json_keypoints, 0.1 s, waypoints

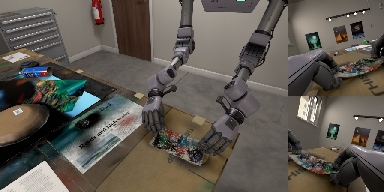R 681 -82 22, 42 46 -79, 88 0 47, 19, tips 15 30 124, 22 64 125, 5 64 125, -12 64 121, -32 65 110. L 681 87 22, 42 -45 -79, -88 -1 -47, 19, tips 15 -30 124, 22 -65 126, 5 -64 125, -12 -65 122, -32 -65 110. Base. Camera 1151 152 552, -69 -44 -57, -50 86 -6
{"right": {"points": [631.0, -137.4, 115.8, 663.5, -82.4, 12.4, 698.2, -82.3, 30.8], "thumb": [15.3, 30.0, 123.8], "index": [22.0, 64.3, 125.3], "middle": [5.0, 64.2, 125.2], "ring": [-12.3, 64.3, 121.4], "little": [-31.8, 65.0, 109.6]}, "left": {"points": [630.2, 141.6, 116.2, 663.6, 87.2, 12.7, 698.1, 87.4, 31.2], "thumb": [15.2, -30.2, 124.2], "index": [22.0, -64.7, 125.6], "middle": [5.0, -64.0, 125.0], "ring": [-12.3, -64.7, 122.0], "little": [-31.9, -65.3, 109.5]}, "base": [0.0, 0.0, 0.000]}

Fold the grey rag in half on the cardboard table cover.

{"right": {"points": [619.2, -139.9, 114.9, 650.8, -85.0, 11.0, 686.5, -84.8, 29.9], "thumb": [15.1, 27.6, 124.9], "index": [22.5, 64.3, 125.3], "middle": [5.0, 64.0, 125.8], "ring": [-11.9, 64.5, 121.4], "little": [-31.6, 65.2, 109.5]}, "left": {"points": [618.0, 143.7, 116.1, 650.5, 89.2, 12.2, 686.6, 89.4, 31.5], "thumb": [15.1, -28.5, 124.5], "index": [22.4, -64.7, 124.9], "middle": [5.0, -64.1, 125.6], "ring": [-12.8, -64.8, 122.0], "little": [-31.8, -65.0, 109.8]}, "base": [-0.5, -0.1, 0.000]}
